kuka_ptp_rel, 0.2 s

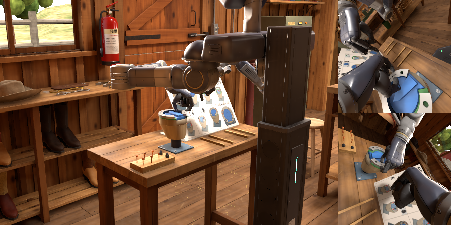R joints 65 54 -64 128 65 -87 -1, 404 -165 1012, 14 0 -99, 71 70 10, 0, tips 21 44 80, 18 48 125, 7 44 74, -10 40 66, -22 39 60. L joints 19 87 -92 83 116 -63 -54, 423 -53 958, 0 0 -100, 33 94 0, 7, tips 17 -31 107, 18 -61 108, 6 -44 67, -10 -40 59, -21 -41 53. Torso joints 575. Base. Camera -748 1137 1394, 71 -66 -25, -69 -73 -1

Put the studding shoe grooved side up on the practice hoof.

L: PTP_REL {A1 0.01, A2 0.11, A3 0.02, A4 0.03, A5 -0.09, A6 0.16, A7 0.51}
L: GRIP(0.0)
L: SET_middle({middle_x 0.0, middle_y 0.0, middle_z -2.3})
L: SET_ring({ring_x 0.1, ring_y -1.0, ring_z -1.0})
L: SET_little({little_x -0.3, little_y 0.1, little_z -1.0})
